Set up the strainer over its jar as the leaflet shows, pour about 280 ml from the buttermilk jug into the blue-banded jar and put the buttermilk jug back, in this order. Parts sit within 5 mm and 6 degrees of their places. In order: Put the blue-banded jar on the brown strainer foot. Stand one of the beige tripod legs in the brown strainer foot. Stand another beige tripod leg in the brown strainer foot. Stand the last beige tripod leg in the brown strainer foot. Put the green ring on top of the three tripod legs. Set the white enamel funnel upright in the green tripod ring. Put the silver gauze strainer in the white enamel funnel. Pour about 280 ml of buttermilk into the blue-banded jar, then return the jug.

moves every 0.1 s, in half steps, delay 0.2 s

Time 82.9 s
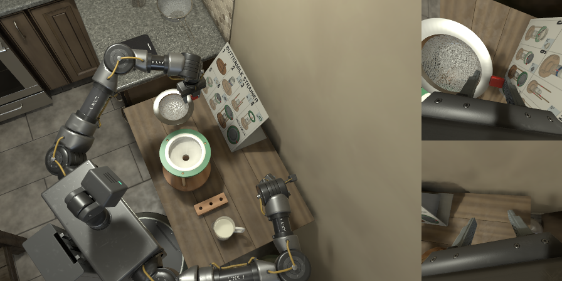C567 R580841345540585535566500425070e567773263 L490830435498600500591502542051e432745424

L510470435499540501500
L510472432500540500500
L507476429500542500500
L506480428499542501500
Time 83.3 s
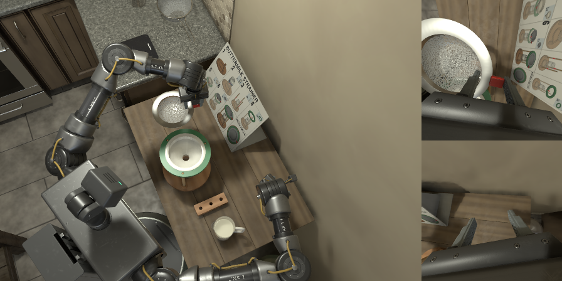C567 R580840345540585535566500425070e567773263 L492824422498600500599502516051e433738420

L507486427499540501500
L506490428499540501500
L504494427500540503500
L503496425500540503500
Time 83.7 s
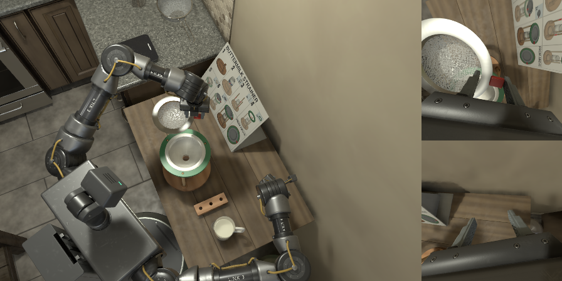C567 R580840345540585535566500425070e567773263 L493821408498600501599502487051e436734416

L503498425500540500500e519482471
L502498426500540500500
L500498428500542500500
L497500428499542501500
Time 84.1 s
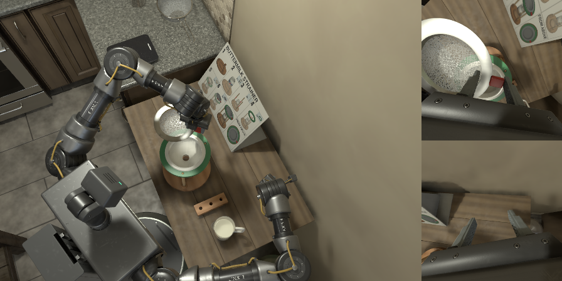C567 R580841345540585535566500425070e567773263 L494820393497600502592503460051e439731410

L499500429499540501500
L497502428501540501500
L496504429501540501500
L494506431501540501500
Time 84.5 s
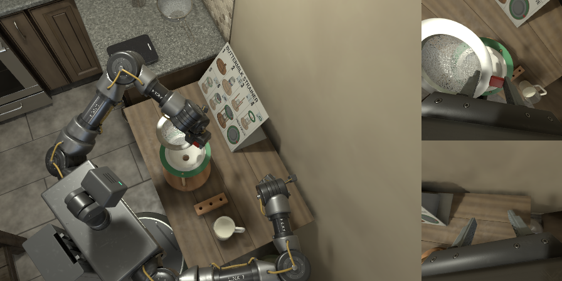C567 R580840345540585535566500425070e567773263 L494820379497600503577504436051e444729405

L494512433500540500500
L494520439500540500500
L493528452499538501500
L492534466500532503500
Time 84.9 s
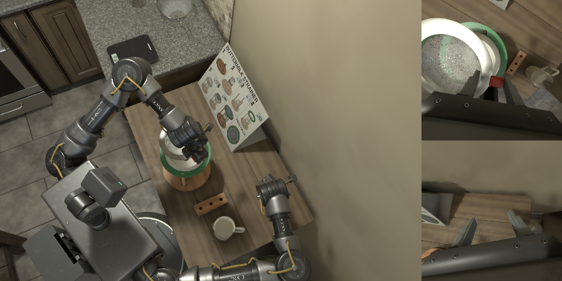C567 R580840345540585535566500425070e567773263 L493823365498600504556504417051e449728399

L495538483500520500500
L497538494
L499524501500502500500
hold
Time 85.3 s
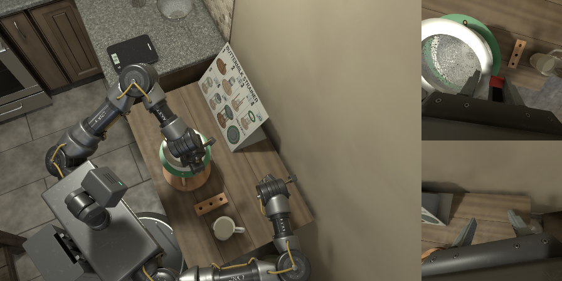C567 R580841345540585535566500425070e567773263 L492830361498600504542504409051e453732397

hold
hold
hold
L501512501501498499500
L506526503500496497500
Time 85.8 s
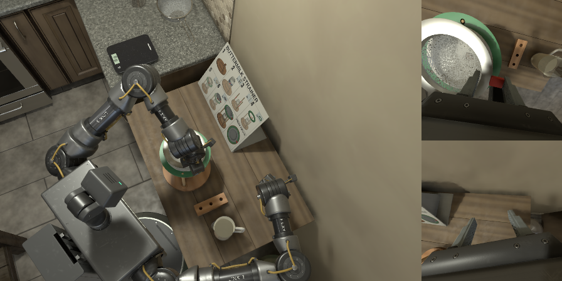C567 R580840345540585535566500425070e567773263 L492832361498600504542504409051e454733397

L504536502
L501536501
L499528501
L499520501
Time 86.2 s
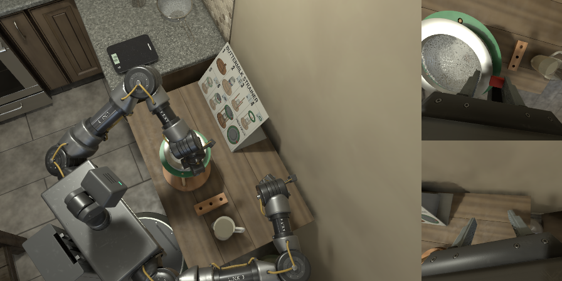C567 R580841345540585535566500425070e567773263 L493837361499600503543503410051e456738398

L500512500
L500510500
L500506500
hold
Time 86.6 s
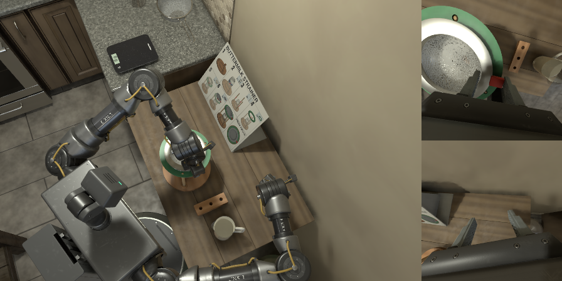C567 R580840345540585535566500425070e567773263 L493841361499600503543503410051e457740399

hold
hold
L499500499500500500517
hold
hold
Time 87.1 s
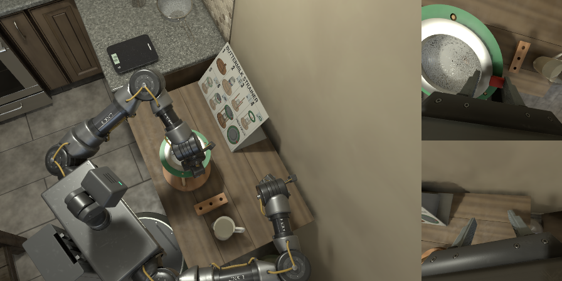C567 R580840345540585535566500425070e567773263 L493842361499600503543503410051e458741399

hold
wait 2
R493502493501496499504 L499488501
R483504480504490499500e502490465 L500470500
R470510463509482497500e504496435 L497448503501500499500
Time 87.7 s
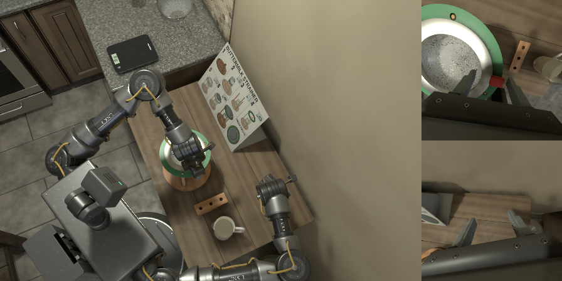C567 R580840345540585535566500425070e567773263 L493842361499600503543503410068e458741399

R456514445511472497500e503510402 L494434508502498496500
R445518434513468496508e500536384 L485440531504496493500
R442520431516466496500e493540371 L475462563506496489500
R442520434516464496509e482544365 L464488593509496486500
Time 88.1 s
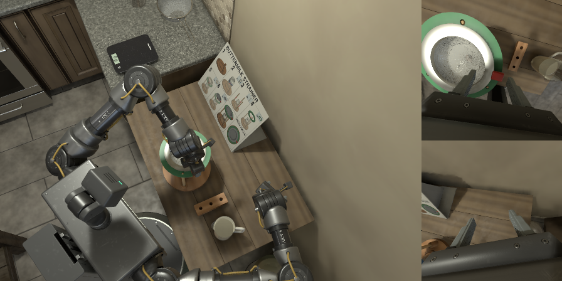C567 R573843337536582545576503435080e568775246 L492831363501600504544503410068e451732400

R442522437516464496500 L460504605507494485500
R439524434516464496507 L458512609507494485500
R441524429516464496500 L457516608509494483500
R442526428516464496505 L457518605510494485500e422518566
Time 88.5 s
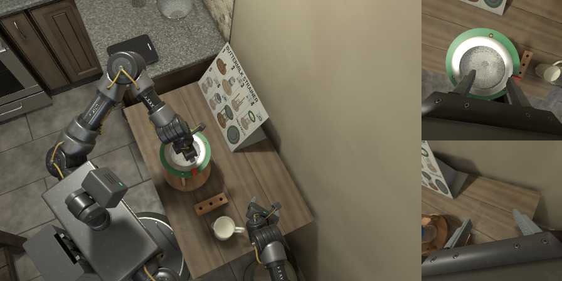C567 R561847323525575561589506455097e563784220 L485829380511599509548503412068e436732413

R442528431516464496500 L458518604510494485500e418520562
R442530431516464496500 L458518607509494483500e411526560
R442532434516464496500 L458518607509494483500
R442534434517464495500 L457518608509494483500
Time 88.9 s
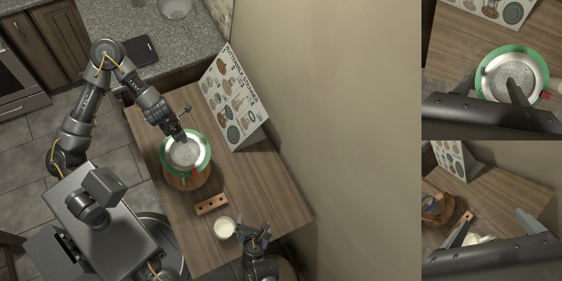C567 R551852311513569571597506476103e554788201 L478832399520597515551503414068e424735423

R442534434517464495500 L458518607510494485500
R442540439516466496504 L458516607510494485500
R439546448516466496500 L458516607509494483500
R448546469513470496500 L460516605509494483500e381572529
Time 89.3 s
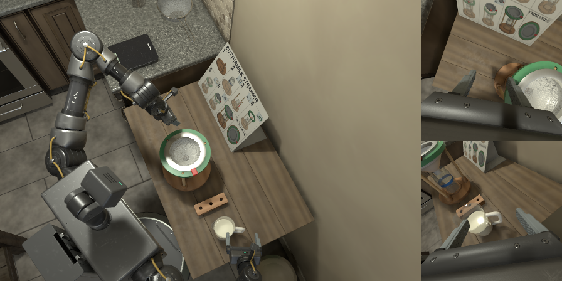C567 R538859296495560580600504504103e541786185 L468836423531592523555502416068e398746437

R462536495509476497497 L458518604509494483500e386570517
R480524511504486499500 L463514591509494486500
R491512508 L472510572507496490500
R499504501500498500500 L484506544504498493500
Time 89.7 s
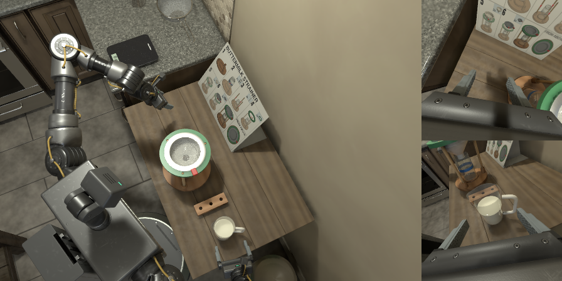C567 R529867291481553582597500522107e542789186 L460839444540587529558501419068e375759440

hold
hold
L501498499
hold
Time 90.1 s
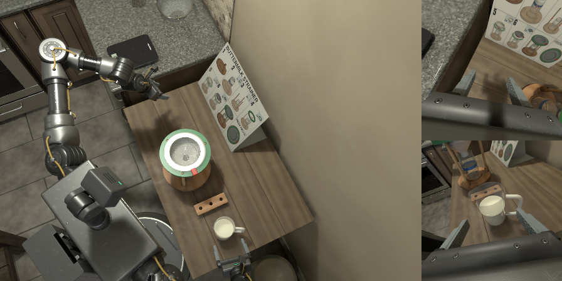C567 R528868292480553582597500524104e542789186 L457840451543585532559500420068e370762440

hold
hold
R495510515
R492522532500502500500
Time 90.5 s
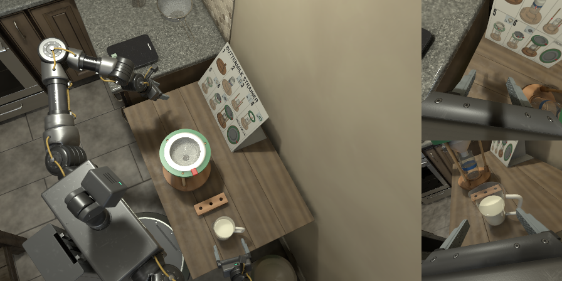C567 R529868292480553582597500524104e542789186 L457840451543585532559500420068e370762440

R488532548
R486536555501502499500
R486536558501502499500
R486534552e530542557
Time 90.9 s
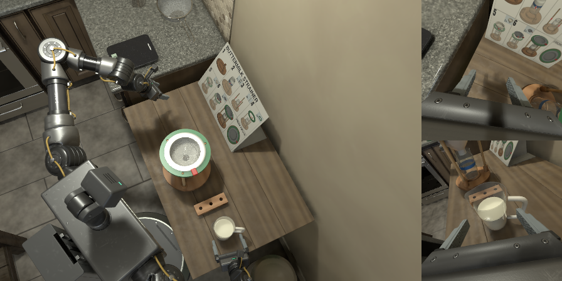C567 R527873300480553583597500523104e548797194 L457840451543585532559500420068e370762440

R491524539
R494516525
R495510515
R497508514
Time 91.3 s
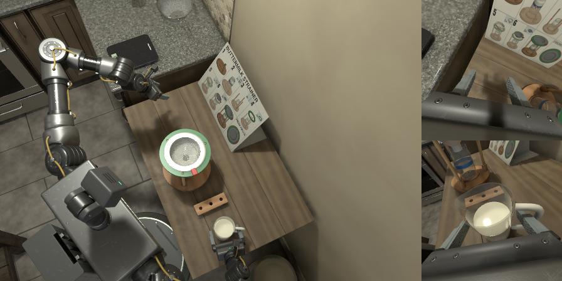C567 R524879309481553583597500523104e552803203 L457840451543585532559500420068e370762440

hold
hold
R500500500
R500500500500500500460
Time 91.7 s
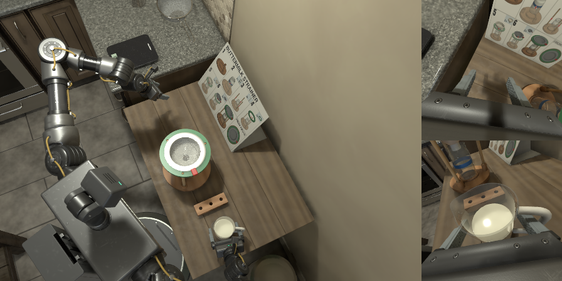C567 R524880311481553583597500522104e553805205 L457840451543585532559500420068e370762440

R500500500500500500460
R500500500500500500460
R500500500500500500460
R499500499500500500490
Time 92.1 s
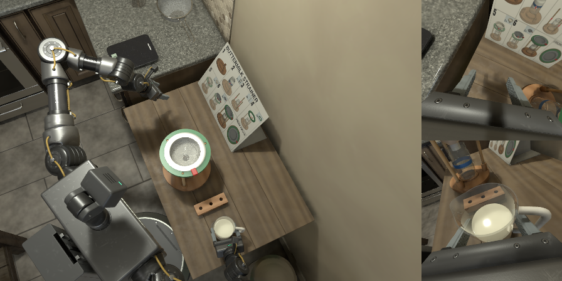C567 R524880311481553583597500522084e553805205 L457840451543585532559500420068e370762440

R499500499500500500490
R499500499500500500490
hold
hold
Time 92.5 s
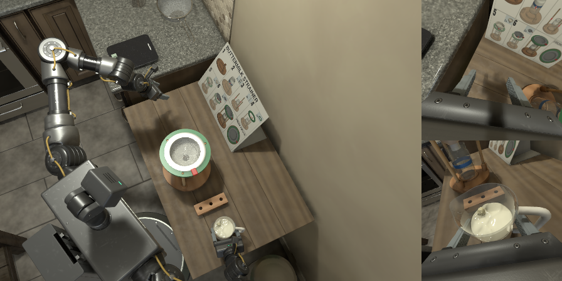C567 R524880311481553583597500522084e553805205 L457840451543585532559500420068e370762440

hold
R500500500
hold
hold
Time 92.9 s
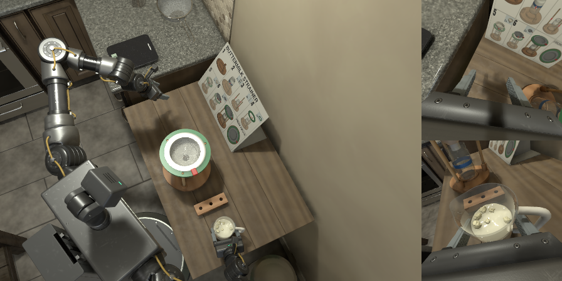C567 R524880311481553583597500522084e553805205 L457840451543585532559500420068e370762440

hold
hold
R501502501
hold
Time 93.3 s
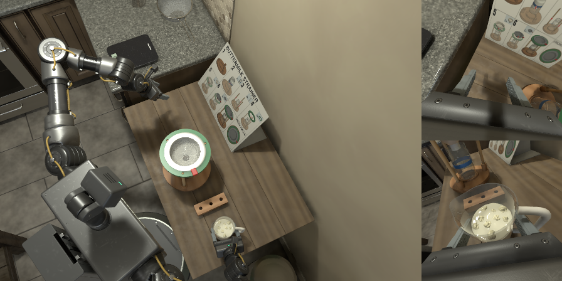C567 R524880311481553583597500522084e553805205 L457840451543585532559500420068e370762440

hold
hold
hold
R501486501
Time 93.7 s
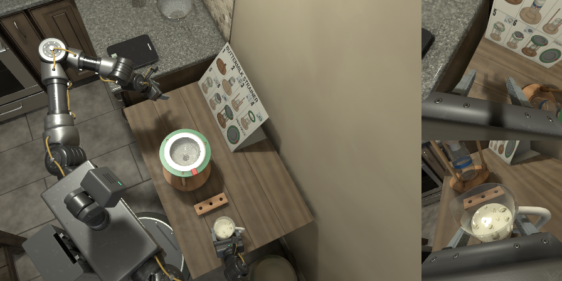C567 R524880311481553583597500522084e553805205 L457840451543585532559500420068e370762440

R500466503
R497436511501496501500
R491416520501490501500
R489402538501486499500
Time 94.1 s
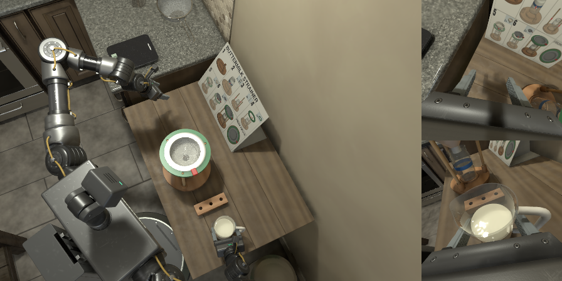C567 R524874311480553582597500523084e553802204 L457840451543585532559500420068e370762440

R485400551501484499500
R483400563501482501500e533464549
R482402568501482501500
R480404572501482499500
